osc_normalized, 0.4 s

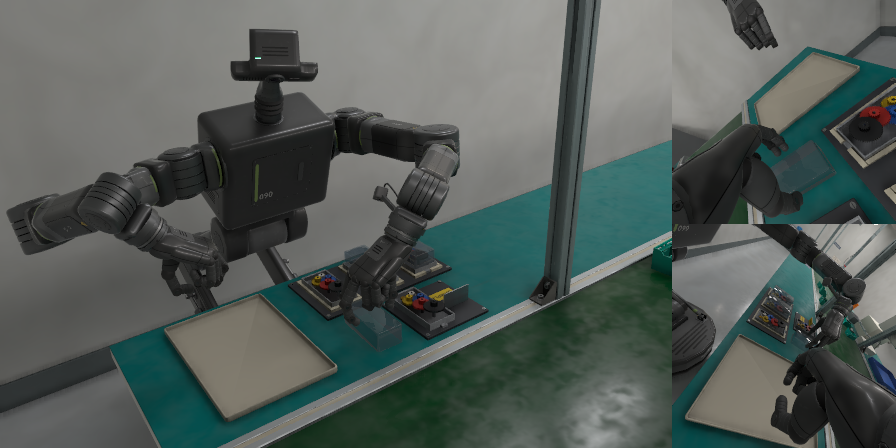R 500 -345 121, 0 0 -100, 17 98 0, 7, tips 18 31 107, 18 63 108, 6 43 74, -10 40 66, -21 39 60. L 628 -88 50, 0 0 -100, 3 100 0, 60, tips 15 -9 124, 23 -84 125, 6 -85 125, -10 -40 66, -21 -39 60. Base. Camera 1400 -604 661, -78 46 -43, 54 84 -7

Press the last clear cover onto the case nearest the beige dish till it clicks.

[0.000, 0.000, 0.000, 0.000, 0.000, 0.000, 0.87, 0.000, 0.000, 0.000, 0.000, 0.000, 0.000, 0.000, 0.000, 0.000, 0.000, 0.000, 0.000, 0.000, 0.000, 0.000, 0.006, -0.003, -0.088, 0.000, 0.000, 0.000, -0.26, 0.000, 0.000, 0.000, 0.000, 0.000, 0.000, 0.000, 0.000, 0.000, 0.000, 0.000, 0.000, 0.000, 0.000, 0.000, 0.000, 0.000, 0.000]
